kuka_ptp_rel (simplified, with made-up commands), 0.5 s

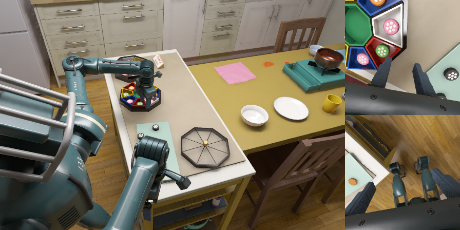R joints 125 11 -88 92 -55 97 -96, 352 21 254, 0 0 -100, 0 -100 0, 110. L joints 70 125 -71 111 97 -92 34, 175 588 84, -8 6 -100, 71 -70 -9, 42. Torso joints 262. Base. Camera 438 -337 937, -10 71 -70, 98 18 5

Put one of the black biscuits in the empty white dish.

R: PTP_REL {A1 -0.05, A2 0.05, A3 -0.03, A4 0.19, A5 -0.05, A6 -0.12, A7 0.09}
L: PTP_REL {A1 0.76, A2 -9.65, A3 1.35, A4 9.61, A5 -0.16, A6 2.61, A7 11.69}
SET_torso({t1 1.0})
